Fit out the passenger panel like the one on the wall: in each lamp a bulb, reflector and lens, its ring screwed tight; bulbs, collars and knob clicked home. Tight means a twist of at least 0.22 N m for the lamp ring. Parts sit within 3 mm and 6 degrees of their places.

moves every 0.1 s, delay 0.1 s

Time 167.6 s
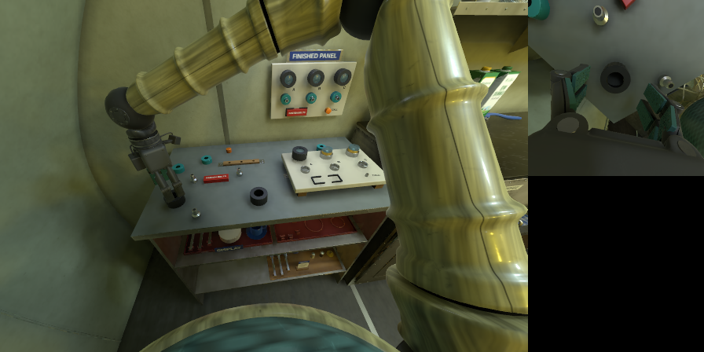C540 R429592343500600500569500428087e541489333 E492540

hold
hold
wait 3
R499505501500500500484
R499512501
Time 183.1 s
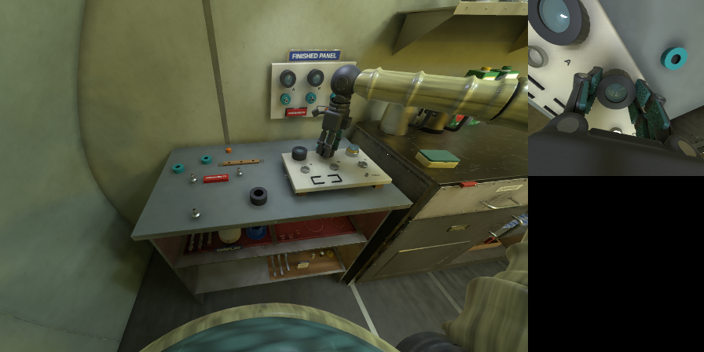C540 R562589394500600500582499558054e652532313 E492540

R499499500499552500500
R499499500499552500500e497491498
R499500500500552500500
R499500500500552500500e498492497
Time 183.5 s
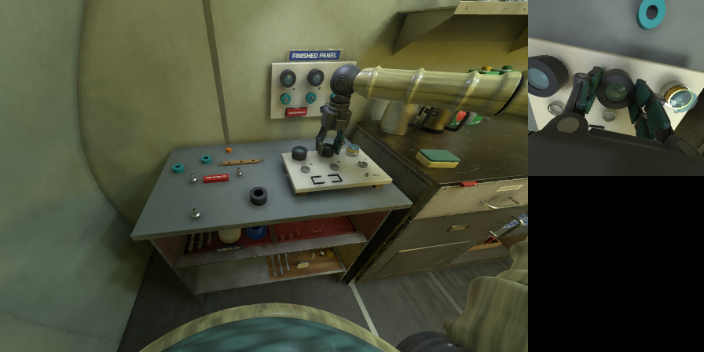C540 R562588394501600500599499484054e650527312 E492540

R499500500500552500500
R499499500500552500500e498491497
R499499500500552500500
R499499500500552500500e496489497
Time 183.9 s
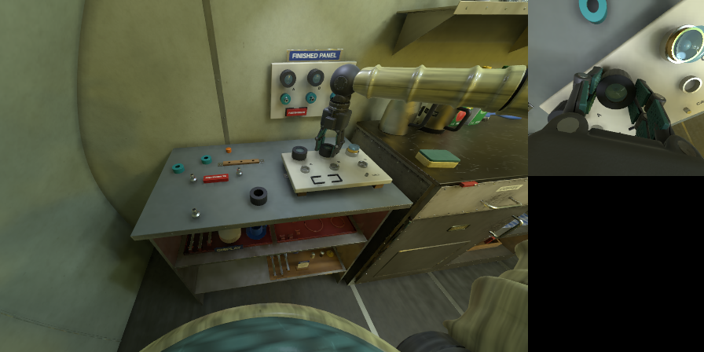C540 R562589394500600500559499419054e649523311 E492540

R499499500500552500500
R499499500500552500500e496489496
R499499500500545500500
R499499500500534500511
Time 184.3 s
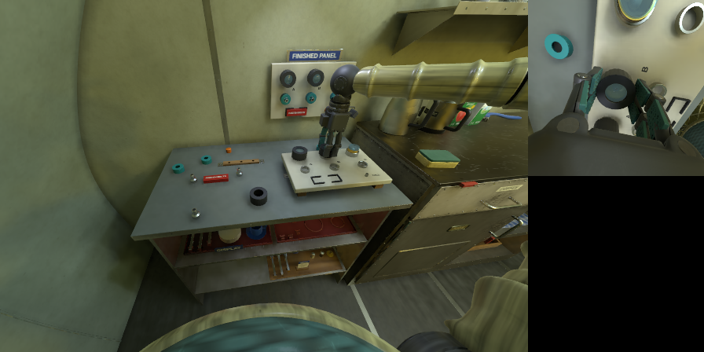C540 R562588394500600500487500401054e647518309 E492540

R499499500500520500500
R500500500500508500500e501501500
R500500500
hold
